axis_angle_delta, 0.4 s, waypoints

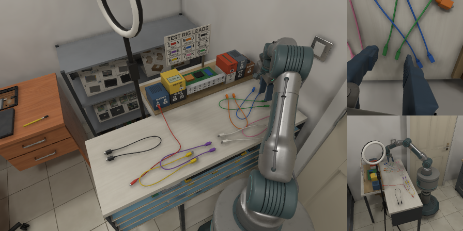R 515 -456 60, -2 -4 -100, 94 -34 0, 60. Base. Camera -101 351 873, 63 -27 -73, -45 -89 -6

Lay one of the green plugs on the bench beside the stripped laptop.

position: 0.0 -0.6 -0.1; rotation: -0.50 -0.13 -0.86 1.0
